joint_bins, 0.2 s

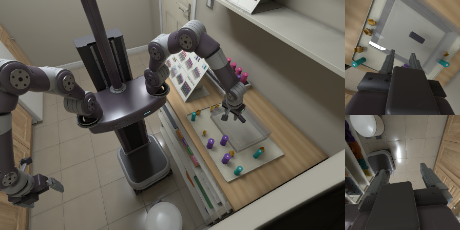R joints 43 14 19 106 0 40 -43, 323 -433 142, 0 0 -100, 0 -100 0, 94. L joints 28 14 31 90 -26 43 94, 393 439 145, -6 30 -95, 98 22 0, 42. Torso joints 719. Base. Camera 705 -101 840, -53 31 -79, 51 86 0

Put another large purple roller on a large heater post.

128 128 128 128 128 128 128 255 106 138 128 119 129 134 148 115 128 128 128 128
